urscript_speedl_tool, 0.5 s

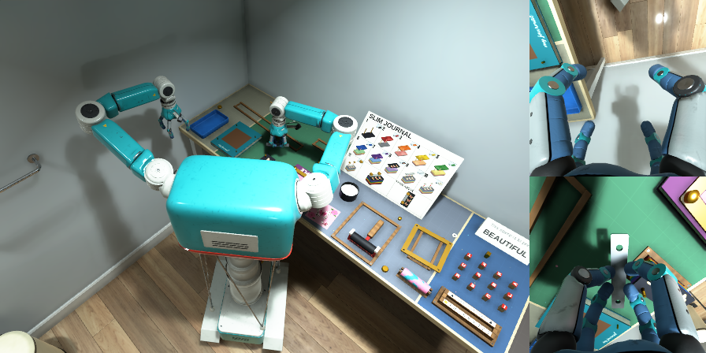R 56 1096 1098, 0 100 1, -75 1 -66, 19, tips 0 -13 123, 19 0 124, 0 19 123, -17 0 123. L -403 986 1086, 0 100 0, -13 -1 -99, 93, tips 0 53 123, 53 0 124, 0 -53 123, -54 0 123. Base. Camera 1194, 0 77 63, 100 1 0

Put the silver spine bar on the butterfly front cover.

speedl(in_tool([-0.083, 0.186, 0.004, 0.00, 0.00, -1.50]), a=5) # right
rq_move(247) # right
set_thumb([0.000, 0.000, 0.000]) # right
set_index([0.000, 0.000, 0.000]) # right
set_middle([0.000, 0.000, 0.000]) # right
set_ring([0.000, 0.000, 0.000]) # right
speedl(in_tool([0.000, 0.000, 0.000, 0.00, 0.00, 0.00]), a=5) # left
rq_move(67) # left
set_thumb([0.000, 0.000, 0.000]) # left
set_index([0.000, 0.000, 0.000]) # left
set_middle([0.000, 0.000, 0.000]) # left
set_ring([0.000, 0.000, 0.000]) # left
set_base([0.000, 0.000, 0.000])
